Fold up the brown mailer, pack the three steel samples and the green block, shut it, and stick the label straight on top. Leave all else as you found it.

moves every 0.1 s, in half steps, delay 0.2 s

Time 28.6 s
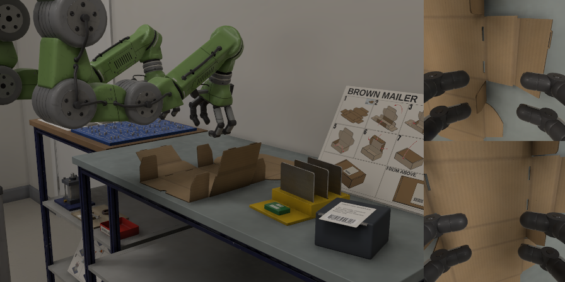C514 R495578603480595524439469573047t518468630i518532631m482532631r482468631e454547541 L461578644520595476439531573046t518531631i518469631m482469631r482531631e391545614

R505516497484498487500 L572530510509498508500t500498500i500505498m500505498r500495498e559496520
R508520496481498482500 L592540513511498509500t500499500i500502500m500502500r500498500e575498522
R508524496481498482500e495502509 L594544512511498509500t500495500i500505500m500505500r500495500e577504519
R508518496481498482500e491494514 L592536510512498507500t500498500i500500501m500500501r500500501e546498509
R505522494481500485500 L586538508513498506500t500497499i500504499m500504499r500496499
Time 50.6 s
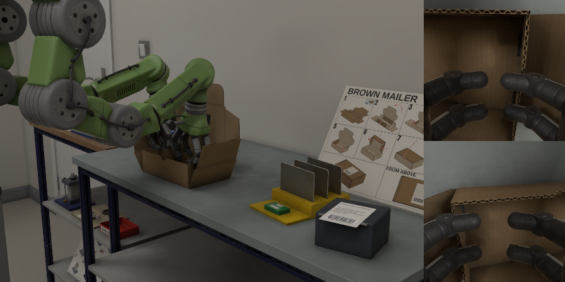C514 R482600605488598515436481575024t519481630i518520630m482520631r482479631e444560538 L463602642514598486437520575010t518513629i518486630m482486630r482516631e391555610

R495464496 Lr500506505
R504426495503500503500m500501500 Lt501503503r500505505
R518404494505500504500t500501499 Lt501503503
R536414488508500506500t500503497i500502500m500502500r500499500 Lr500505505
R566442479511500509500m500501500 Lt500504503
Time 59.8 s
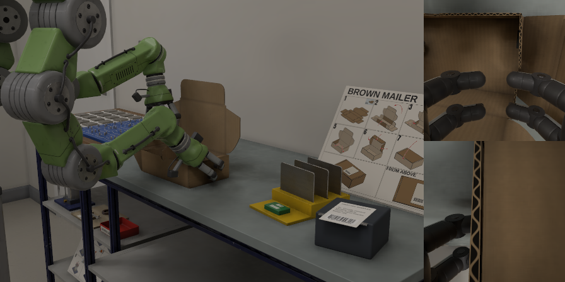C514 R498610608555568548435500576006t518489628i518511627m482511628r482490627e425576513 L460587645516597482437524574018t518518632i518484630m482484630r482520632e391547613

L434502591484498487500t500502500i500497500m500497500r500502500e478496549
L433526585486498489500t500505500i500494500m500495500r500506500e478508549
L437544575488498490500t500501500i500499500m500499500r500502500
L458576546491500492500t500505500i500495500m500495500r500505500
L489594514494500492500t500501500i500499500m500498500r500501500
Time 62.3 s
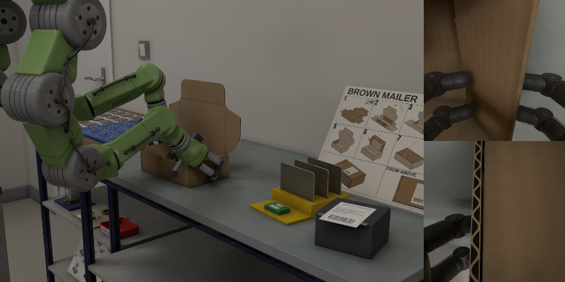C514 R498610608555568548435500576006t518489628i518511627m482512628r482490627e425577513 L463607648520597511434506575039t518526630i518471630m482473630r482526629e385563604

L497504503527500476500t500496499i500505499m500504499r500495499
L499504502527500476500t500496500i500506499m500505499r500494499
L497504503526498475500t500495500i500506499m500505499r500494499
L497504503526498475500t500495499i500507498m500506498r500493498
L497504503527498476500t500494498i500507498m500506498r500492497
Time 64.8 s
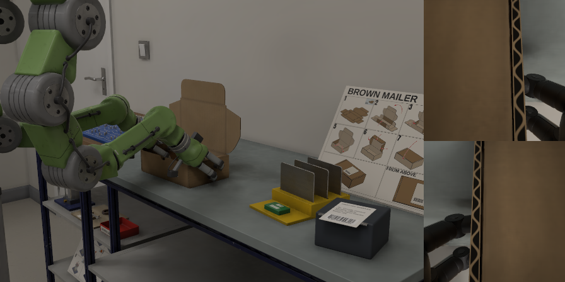C514 R498610608555568548435500576006t518489628i518511627m482512628r482490628e425577513 L462608651555567549433500575011t518512627i518485628m482489625r482512627e358575590

L499532502i500503499r500496499
L499530502t500500501i500502500m500503499r500497499
Ri501499500 L499532502t500499499i500503498m500499502
Ri501499500m501495498r501504498 L499532502t500499499
Ri501499500m501495498r501504498 L500532503i500502499
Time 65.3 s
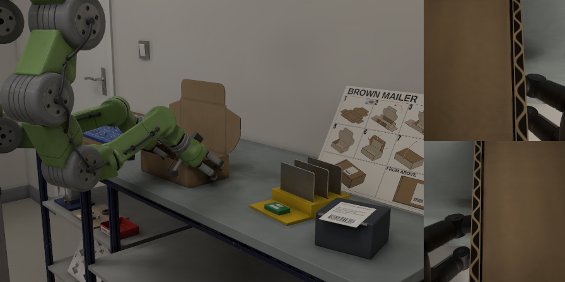C514 R498610608555568548435500576007t518489628i518512627m482512628r482490628e425577513 L462610651555568548433500575010t518513628i518487628m482489625r482512627e359575590

Ri501499500r501504498 Lt500495499i500506498m500504500r500493498
Rr501504498 Li500506499
Rr501504498
Ri501499499r501504498
Ri501499499r501504498
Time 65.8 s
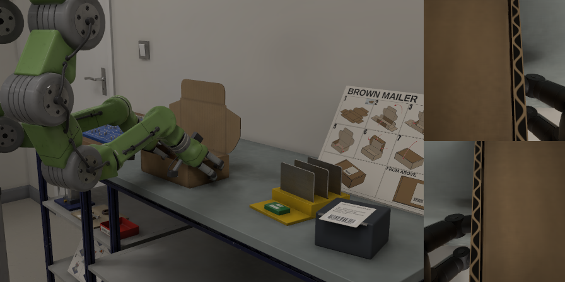C514 R498610608555568548435500576007t518489628i518512627m482512628r482490628e425577513 L462610651553570548433500574006t518512628i518489627m482490627r482511628e359575590

Rr501504498 L502528501504502495500
Ri501499500m501495498r501504498 Lt501497499i500502499m500501500r500495499
Ri501499500m501495498r501504498 L500532503r500496499
Ri501499500m501495498r501504498 L500536503t500497500i500501500
Rr501504498 L500540503t500498500m500500501
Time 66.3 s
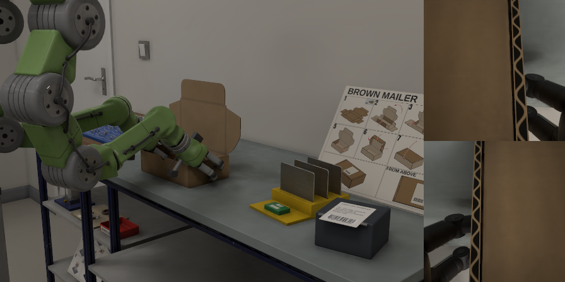C514 R498610608555568548435500576007t518489628i518512627m482512628r482490628e425577513 L462610651553570548433500574005t518512628i518490627m482490627r482511628e359575590

Rm501495497r501504498 L500540503
Ri501499499m501495497r501504498 Li500501500r500497500
Ri501499499m501495497r501504498
Rr501504498 Li500500499
Ri501499500m501495498r501504499
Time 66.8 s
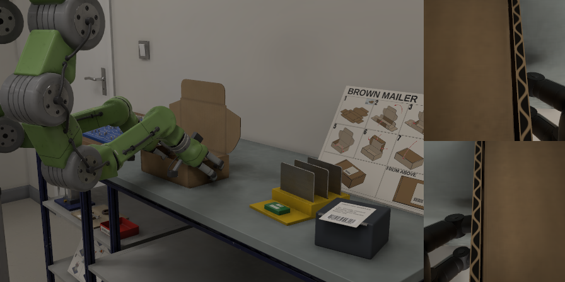C514 R498610608555568548435500576007t518489628i518512627m482512628r482490628e425577513 L462611651552570548433500574006t519512629i518490628m482489628r482512628e360575591

Rm500497499r500502499 Lt500499500i500501500r500498500
R503512500t500501500i500499500m500499500r500501500 L502532504t500499500i500500501r500499500
R503508500t500499500i500501500m500501500r500499500 L502524504t500501500m500499500r500501500
R503502500t500498500i500502500m500502500r500498500 L501512506t500502500i500498500m500498500r500501500
R503496500t500497500i500503500m500502500r500498500 L501500506t500502500i500497500m500497500r500502500
R503488500t500497500i500503500m500503500r500497500 L500488503t500503500i500497500m500496500r500503500
R502472501t500492501i500508501m500508501r500492501 L500470503t500507500i500492501m500492501r500507500
R502448504499496502500i500507502m500507502r500492502 L500444500500502497500t500507501i500492502m500493502r500507501
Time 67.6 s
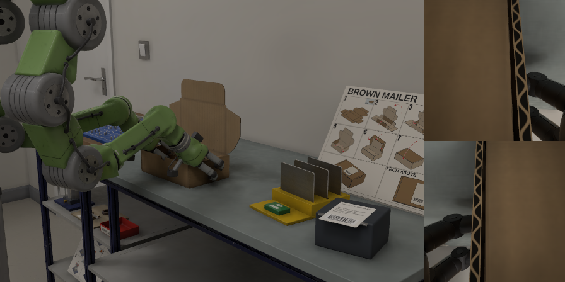C514 R499610608555569547435500576012t518486629i518514628m482514628r482488628e425577513 L462610651553570548433500574011t519514629i518487628m482487628r482514629e359575590

R505434504494494511500t500494501i500505502r500493502 L500430497492502504500m500494502e525488510
R506434502485494524500i500502502e514484524 L500434497479504516500i500496501e551482523
R500444503478494536500t500499501i500501501m500501501r500498501 L503444497467506525500
R495452506472492544500i500501501 L504452495458506530500
R488460508470492550500 L506462489452506533500
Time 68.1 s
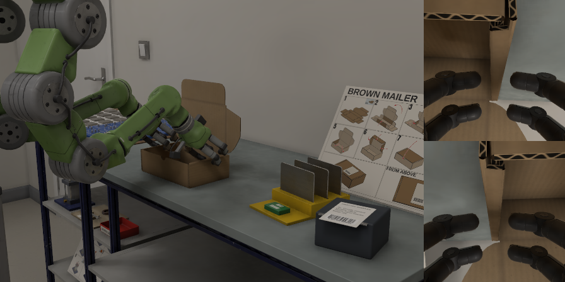C514 R499596609546576545432497574027t518478630i518521630m482521630r482479630e431572522 L462597651550577541435502576026t519522630i518479630m482479630r482521630e367571594

R480470509470494556500 L508470481450506536500
R474476510469496557500 L506474474447506537500m500499500
R471480510469496557500 L506476471444506537500
R475482508475496549500 L505480475454506532500
R486488504487498528500 L501488486473502517500
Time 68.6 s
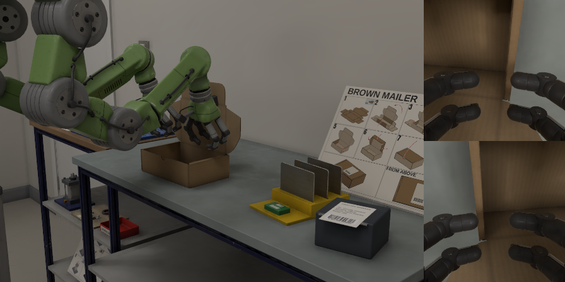C514 R495589611509596527432486572028t518478631i518522631m482521631r482479630e445559538 L463590647528596506436514575027t519522630i518478630m482479630r482521630e384558605

R493496499495500509500 L498494493491500505500
hold
Re500488503
L498500499
hold
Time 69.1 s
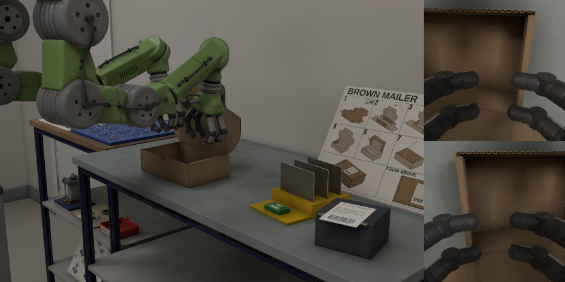C514 R491587612486598516435479573028t518478631i518522631m482521631r482479630e452550546 L464587643514598485435521573027t519522630i518478630m482478630r482521630e392547611

hold
hold
L497498497
L494498495
hold
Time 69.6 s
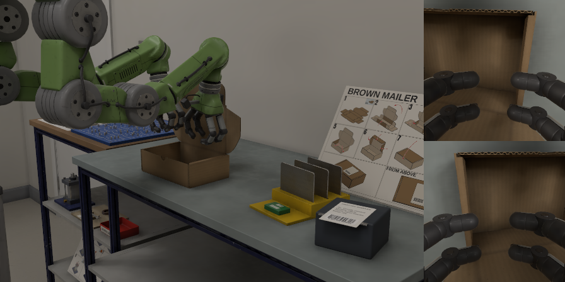C514 R491587612486598516435479573028t518478631i518522631m482521631r482479630e452549546 L464588643514598484435521573027t519522630i518478630m482478630r482521630e393548612

L497498497
hold
hold
Rm500501500
Rt500495505i500505505m500506505r500495505
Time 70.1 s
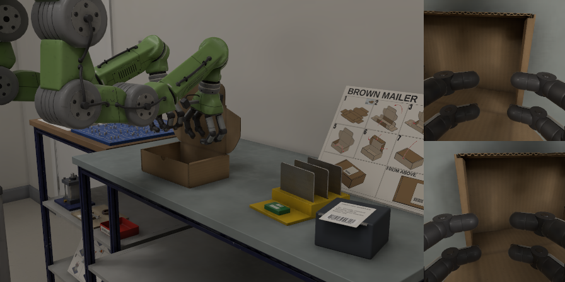C514 R491587611487598516435479573028t518478631i518522631m482521631r482479630e452549546 L463587643514598485435521573027t519522630i518478630m482478630r482521630e392547611

Rt500480514i500520514m500520514r500480514
Rt500465517i500539517m500538517r500461517
Rt500457510i500543510m500543510r500457510
Rt500473503i500528503m500528503r500471503
Rt500483498i500516498m500516498r500483498
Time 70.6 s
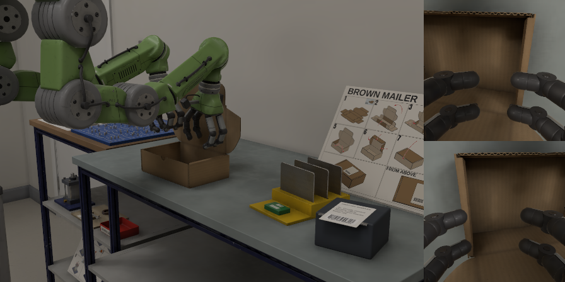C514 R491587611487598516435479573084t518451647i518550647m482550647r482450647e452549546 L463587643514598485435521573027t519522630i518478630m482478630r482521630e392548611

hold
Rm500504499
Rr500499500
R502498494t500504500i500498500m500498500r500503500 L497498500501504498500
R518490465504500495500t500512500i500492500m500492500r500508500 L483494515505522494500
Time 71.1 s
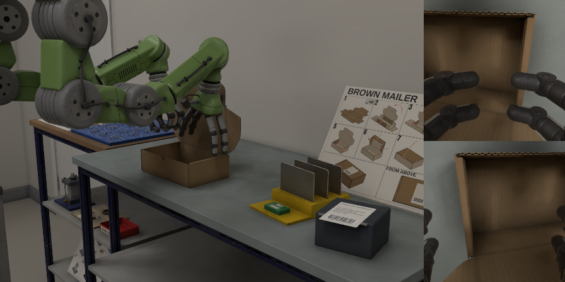C514 R491587612487598516435479573126t518426646i518573647m482573647r482426646e452549546 L463587643514598485435521573027t519522630i518478630m482478630r482521630e392548611

R536482431506500489500t500512500i500488500m500488500r500512500 L465490531510544488500r500501500
R546476411507500488500t500510500i500489500m500489500r500511500 L454486540511558483500
R550474407507502488500t500506500i500489500m500489500r500511500 L452486541512560482500
R552476408509502486500t500505500i500489500m500489500r500511500 L453486542514560483500
R552478411506506487500t500504500i500489500m500489500r500511500e495506475 L455490543513560484500e481502513
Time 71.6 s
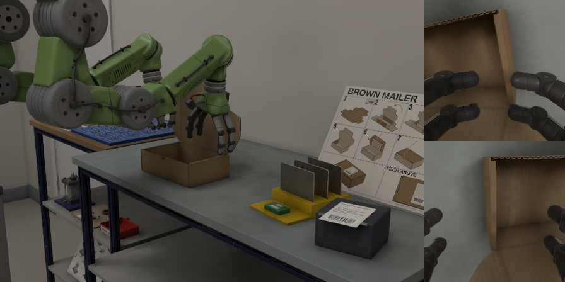C514 R499583598493598520434480572104t518440647i518561647m482561647r482439647e449550536 L457585649519597485463521591027t519522630i518478630m482478630r482522630e387550613

R557480415503520490500t500505500i500489500m500489500r500511500e503506471 L456488544513560484500e485494516
R563484420501536496500t500507500i500489500m500489500r500511500e512504479 L455488546513560484500t500501500i500499500e485494519
R561490434500550500500t500508500i500489500m500489500r500512500e520502488 L453486545512562482500e485494519
R557494449497558503500t500509500i500488500m500489500r500512500e527500499 L455486543512562482500e486490520
R551498459495560506500t500509500i500488500m500488500r500512500e527498501 L455486543514560483500e488490524
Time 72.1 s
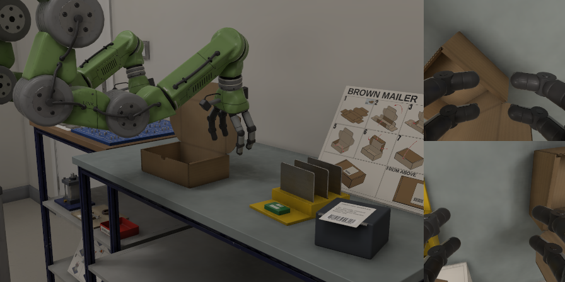C514 R514579576504597525446481582079t518449647i518544647m482544647r482456647e450552528 L445582661525595484518512598028t519522630i518478630m482478630r482522630e383550616

R546498465497562507500t500509500i500488500m500488500r500512500 L455488543514560483500e490486525
R546498468497562507500t500509500i500488500m500488500r500512500 L455486543514560483500e492484529
R545498470497562507500t500512500i500487500m500487500r500513500 L456486542513558484500e492478529
R545500470497562507500t500512500i500494500m500493500r500506500 L470492527509538489500
R545500470497562507500t500512500i500494500m500494500r500506500 L487496510
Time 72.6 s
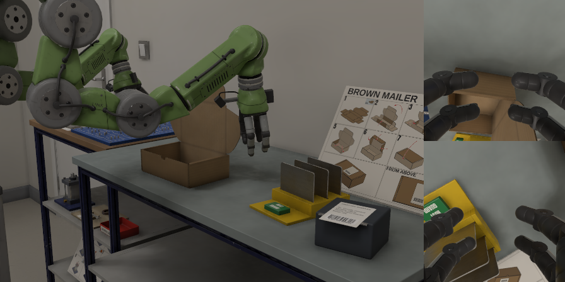C514 R526578568510598519493482598050t518462647i518528647m482529647r482472647e456551529 L435579671530593479563497578029t519523630i518477630m482478630r482522630e380547621

R546500468497560507500t500510500i500498500m500498500r500502500 L496500499500502500500
R546498468498560509500t500503499i500491498m500492498r500508498
R548498469498560509500t500502500i500498500m500498500r500502500
R547498471497562507500t500502499i500498499m500498499r500502499
R545498470497562507500t500506498i500495498m500495498r500505498
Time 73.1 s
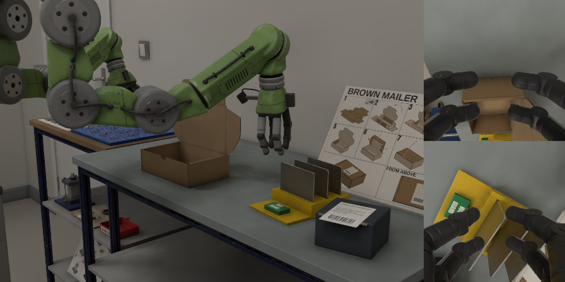C514 R538579560509599510546486588024t518478647i518519647m482519647r482481647e466549530 L432578675531592477575491566029t519523630i518477630m482478630r482522630e379545624

R542498470497558507500t500503500i500502500m500501500r500499500
R529498480497538503500t500502499i500497499m500497499r500503499
Rt500504499i500493498m500493498r500507498
Rt500500501i500503501m500503501r500497501
R494498498500500500500
